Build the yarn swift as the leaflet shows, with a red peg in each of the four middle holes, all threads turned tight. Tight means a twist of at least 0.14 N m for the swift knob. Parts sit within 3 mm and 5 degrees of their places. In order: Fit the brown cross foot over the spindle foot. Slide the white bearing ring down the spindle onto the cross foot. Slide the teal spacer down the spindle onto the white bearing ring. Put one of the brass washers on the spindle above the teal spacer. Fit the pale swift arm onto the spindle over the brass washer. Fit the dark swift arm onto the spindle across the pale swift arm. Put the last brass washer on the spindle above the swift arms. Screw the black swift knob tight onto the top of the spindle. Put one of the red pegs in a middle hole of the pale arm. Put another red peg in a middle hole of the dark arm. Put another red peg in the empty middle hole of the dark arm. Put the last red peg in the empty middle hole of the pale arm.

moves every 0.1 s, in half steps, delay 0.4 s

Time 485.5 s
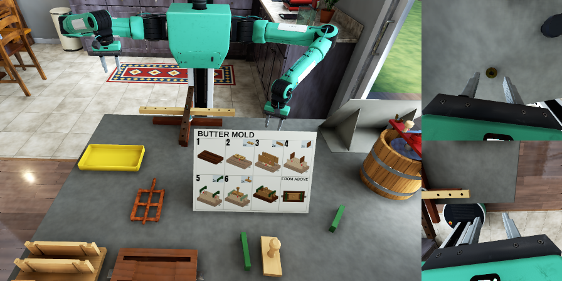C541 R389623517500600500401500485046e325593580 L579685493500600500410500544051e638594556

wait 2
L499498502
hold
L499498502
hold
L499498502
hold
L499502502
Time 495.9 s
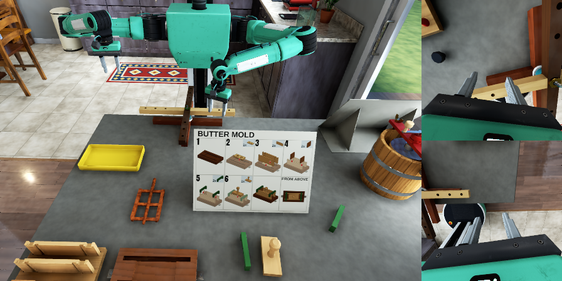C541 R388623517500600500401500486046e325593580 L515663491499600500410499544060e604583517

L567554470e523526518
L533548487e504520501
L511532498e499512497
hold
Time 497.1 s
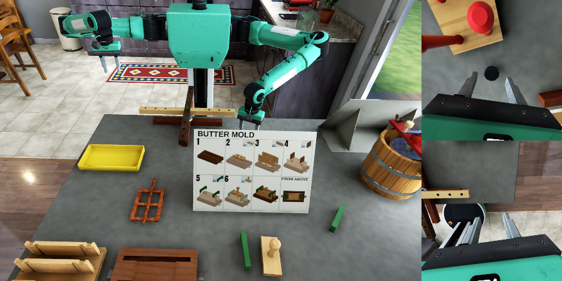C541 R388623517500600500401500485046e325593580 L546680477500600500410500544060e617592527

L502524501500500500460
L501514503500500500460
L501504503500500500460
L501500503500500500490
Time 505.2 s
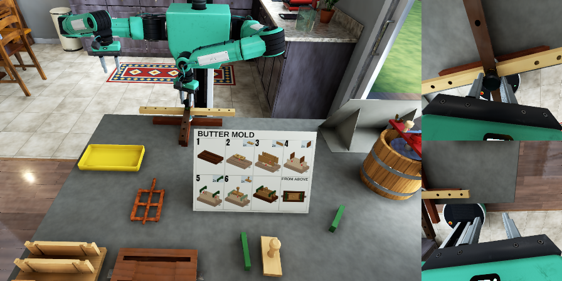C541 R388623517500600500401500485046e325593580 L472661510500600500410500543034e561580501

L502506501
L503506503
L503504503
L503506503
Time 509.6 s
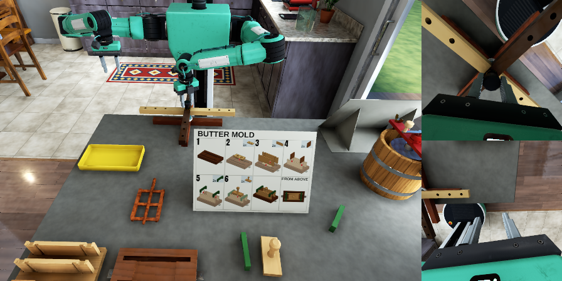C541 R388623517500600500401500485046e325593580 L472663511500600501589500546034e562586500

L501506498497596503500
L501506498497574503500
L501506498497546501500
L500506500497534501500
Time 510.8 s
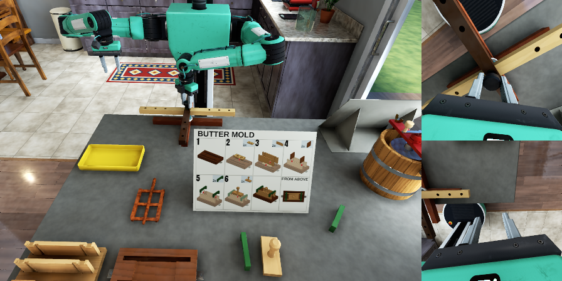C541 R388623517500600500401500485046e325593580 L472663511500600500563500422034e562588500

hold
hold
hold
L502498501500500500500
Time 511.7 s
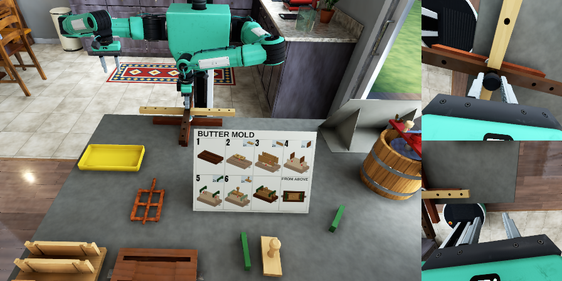C541 R388623517500600500401500486046e325593580 L472663510500600500506500400034e563588500

hold
hold
L501498503500500500512
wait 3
L504500501499490502500
L502504501497452501500
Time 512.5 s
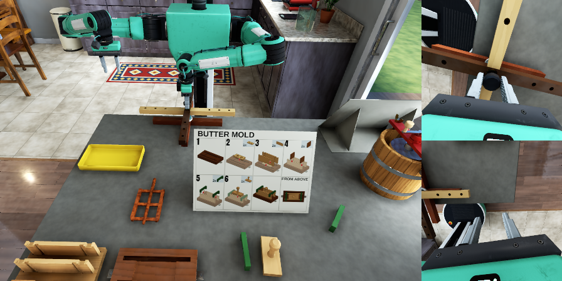C541 R388623517500600500401500485046e325593580 L472663511500600501506501400046e563588500

L500506500500414500500e494498500
L499502502502400501500
L502500501500396500500
L504500501500394500500e498500499
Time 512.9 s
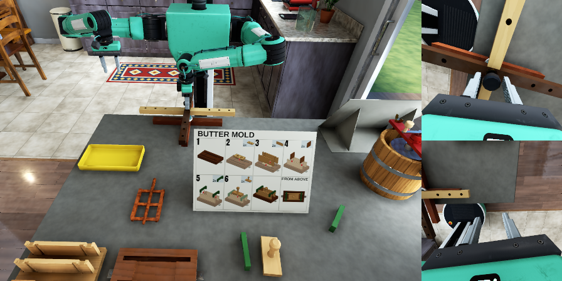C541 R388623517500600500401500485046e325593580 L473663510500600500522500402046e563589500

L503498503502396501500
L501498503502396501500e496492500
L501500503502396501500
L501498503502396501500
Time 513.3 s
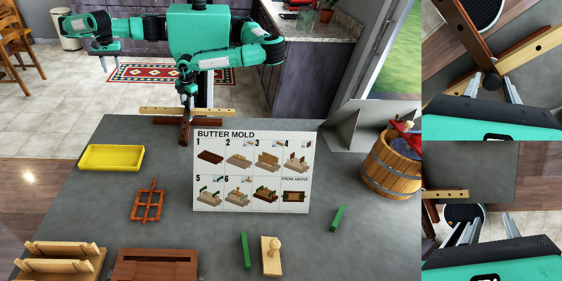C541 R388623517500600500401500485046e325593580 L472664510500600499585500447046e562588500

L502498501500396500500e496492500
L502498501500396500500
L501498503502396501500
L504498501502396501500e502494501
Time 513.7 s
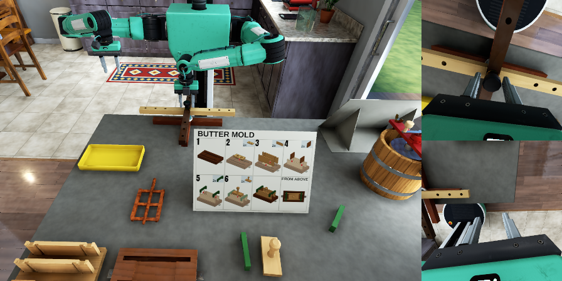C541 R388623517500600500401500485046e325593580 L472664510500600500597500525046e562587500

L504498501502396501500
L501498503502396501500
L501500503502394501500e496492500
L502500501500394500500
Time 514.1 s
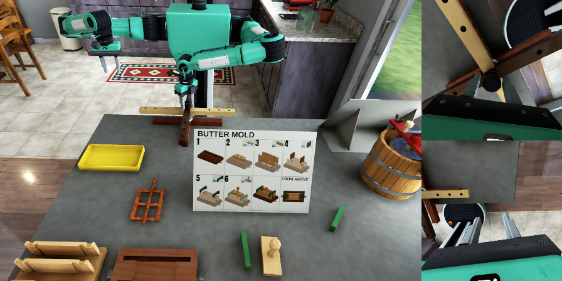C541 R388623517500600500401500485046e325593580 L472664510500600500549501587046e562585501

L501498503500396500500
L501498503502396501500e497492501
L502498501502396501500
L502498501502396501500
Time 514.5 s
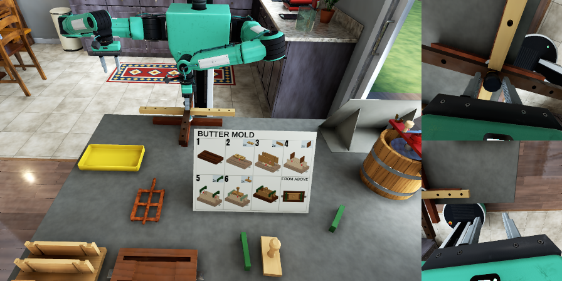C541 R388623517500600500401500485046e325593580 L472664510500600499471501596046e561583501

L501498503502396501500e496492500
L503498503502396501500
L501498503502396501500e497488501
L502498501502396501500
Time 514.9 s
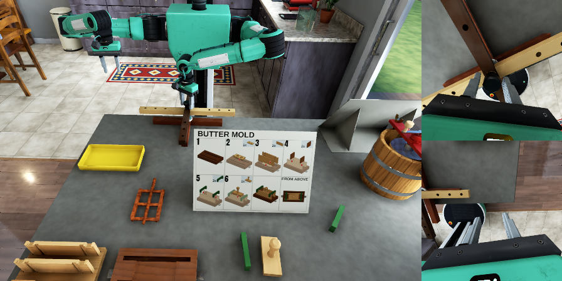C541 R388623517500600500401500485046e325593580 L472664510500600499411500545046e561582501

L502498501500396500500
L503500503500396500500e495488502
L503500503501406503500
L501498503499444502500
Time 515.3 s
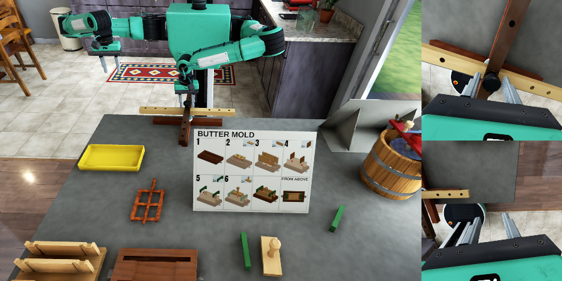C541 R388623517500600500401500485046e325593580 L472663510500600500406500466046e560579501

L502496501500482500500
L502498501
L502498501500500500460
L501498503500500500460
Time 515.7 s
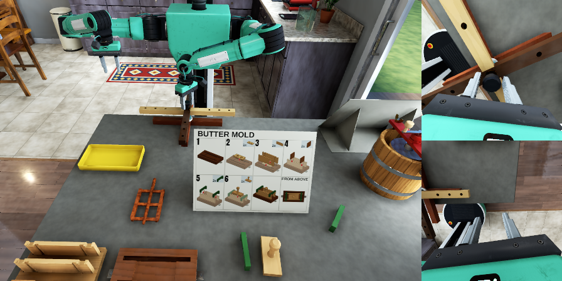C541 R388623517500600500401500485046e325593580 L472664510499600499445499417046e560577502

L501498503500502500464
hold
hold
hold
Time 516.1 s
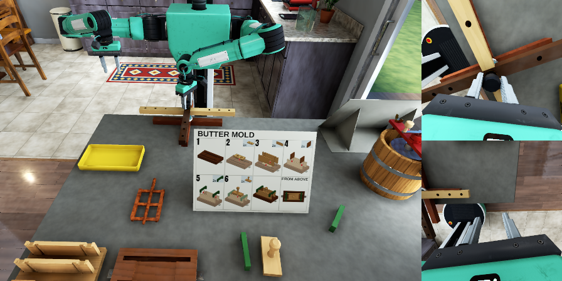C541 R388623517500600500401500485046e325593580 L472664510500600500446500416034e559577502

L502498501500544500500
L502498501498588499500e501508498
L502498501498604499500
L502498501498604499500
L502498501497604501500e503510499
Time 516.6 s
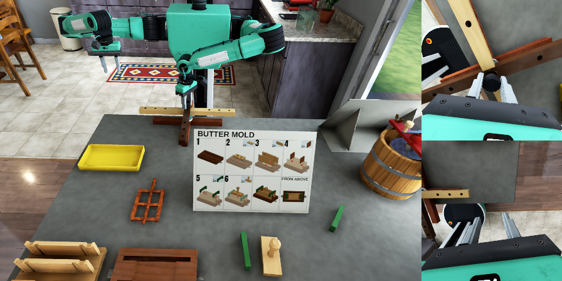C541 R388623517500600500401500485046e325593580 L472664510500600500441500419034e560578502

L502498501497604501500
L502498501497604501500
L502498501497604501500e501510498
L502498501496604500500
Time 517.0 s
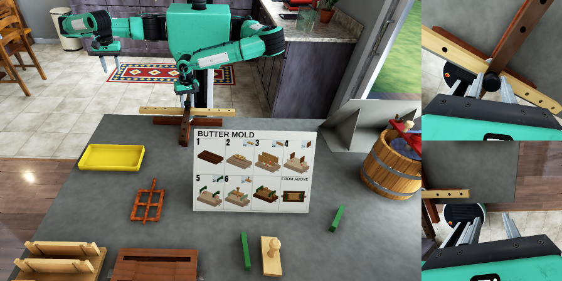C541 R388623517500600500401500485046e325593580 L472664510500600500401500485034e561580501

L502498501497604501500
L502498501497604501500e503510499
L502498501496604500500
L502498501496604500500e498506499
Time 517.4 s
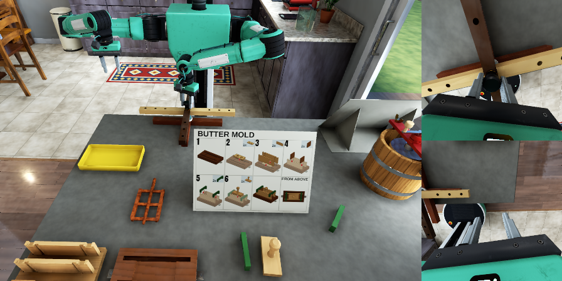C541 R388623517500600500401500485046e325593580 L472664510500600500421500561034e561582501

L502498501496604500500
L502498501496604500500
L502498501496606500500e498504499
L502498501495604502500
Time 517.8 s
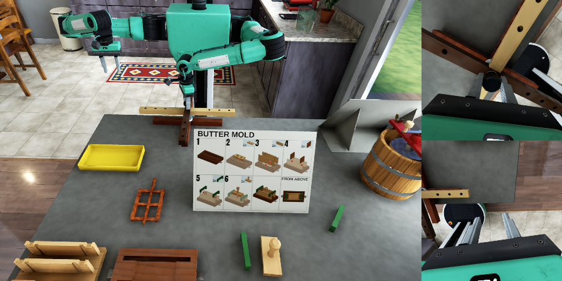C541 R388623517500600500401500485046e325593580 L472664510500600500489500599034e562585501

L503498499495600502500
L503498499495576502500e502500501
L502498501497550503500
L502498501497536503500
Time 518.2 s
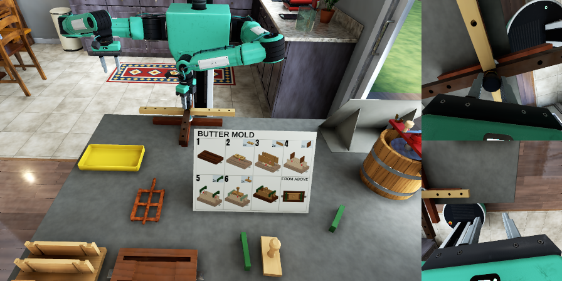C541 R388623517500600500401500485046e325593580 L472664511500600501564499577034e562586500

L502498501497534503500
L502498501497534503500
L502498501499540504500
L502498501499564504500e502502501
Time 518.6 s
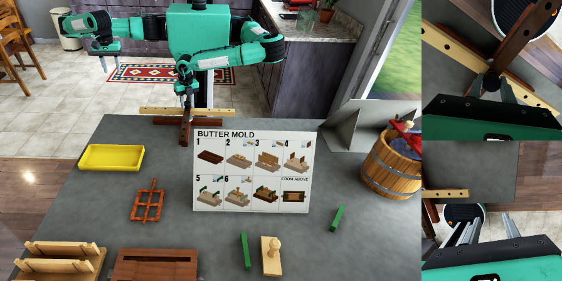C541 R388623517500600500401500485046e325593580 L472664510501600500594499535034e562587500

L502498501497590503500
L502498501497604503500
L500498500499604502500
L500498500499604502500e500502500
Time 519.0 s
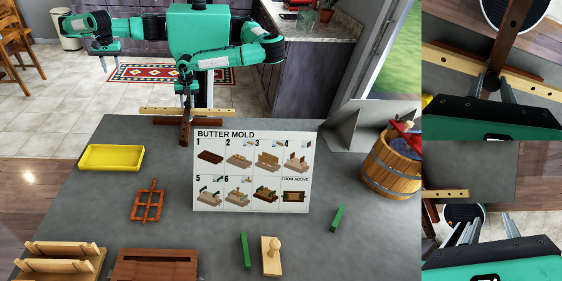C541 R388623517500600500401500485046e325593580 L472664510501600500600499504034e562587500

L501498503499604502500
L501498503497606501500
L501498503497598501500
L501498503499560502500
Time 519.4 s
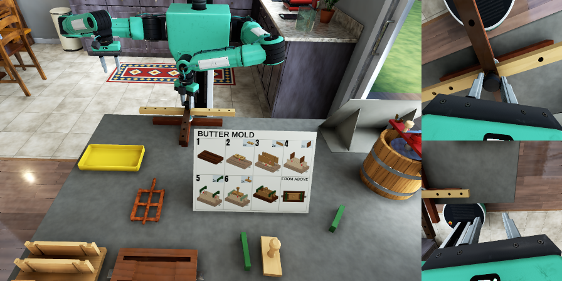C541 R388623517500600500401500485046e325593580 L473664510500600500574500433034e562588500

L501498503499522502500
hold
hold
L499498502500500500512
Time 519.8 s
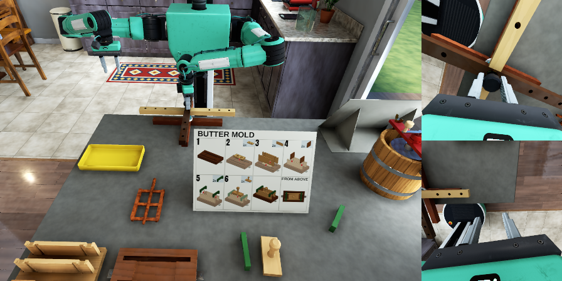C541 R388623517500600500401500485046e325593580 L473664510500600500510500400034e563590500

hold
hold
hold
L504500501499492502500
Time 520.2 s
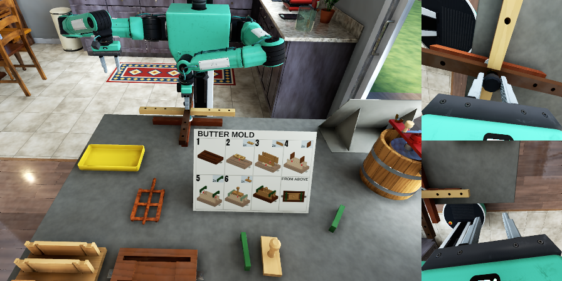C541 R388623517500600500401500485046e325593580 L473664510500600500505500400034e563590500

L504500501499454502500e502494501
L504498501500416500500
L501498503502398501500e496494500
L501498503502396501500
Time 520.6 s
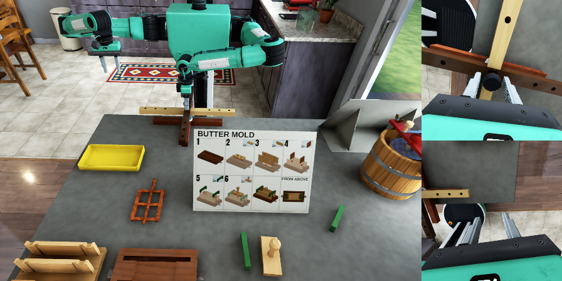C541 R388623517500600500401500485046e325593580 L472664510500600500508500400046e563590500

L502498501502396501500
L502498501502396501500e496496500
L502498501502394501500
L501498503500394500500
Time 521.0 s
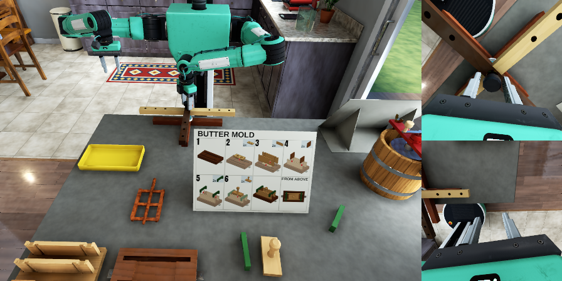C541 R388623517500600500401500485046e325593580 L472664510499600500571500430046e563588500

L503500503500396500500e496494500
L501500503502396501500
L501498503502396501500e496492500
L502498501502394501500
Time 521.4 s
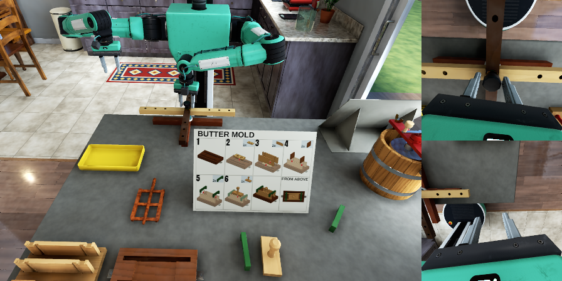C541 R388623517500600500401500485046e325593580 L472664510499600499600501504046e562587500

L502498501502396501500
L504498501502396501500e496498500
L504498501502396501500
L501498503502396501500e496494500
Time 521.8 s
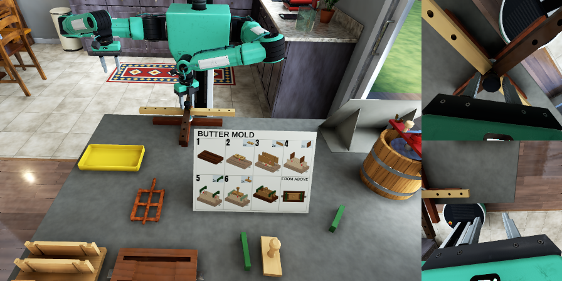C541 R388623517500600500401500485046e325593580 L472664510499600499567501575046e562586500

L501498503502396501500
L501498503502396501500e497490501
L501498503502394501500
L502498501500394500500
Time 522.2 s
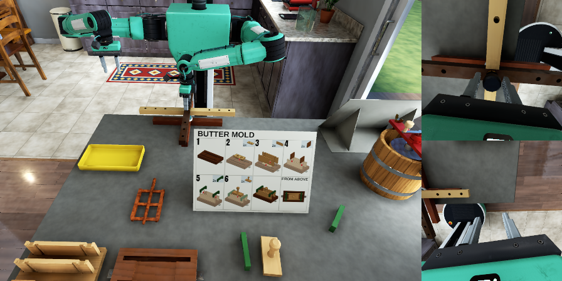C541 R388623517500600500401500485046e325593580 L472664510499600500492500600046e562584501

L502498501502398501500e497492501
L501498503502396501500
L501498503502394501500e497488501
L503500503502394501500
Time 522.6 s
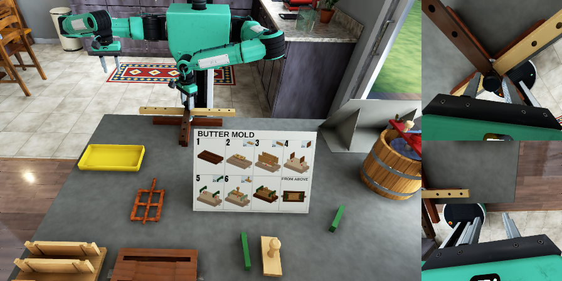C541 R388623517500600500401500485046e325593580 L472664510500600499422500563046e561583501

L503498503502396501500
L501498503502396501500e493492502
L502498501500394500500
L502498501500404500500
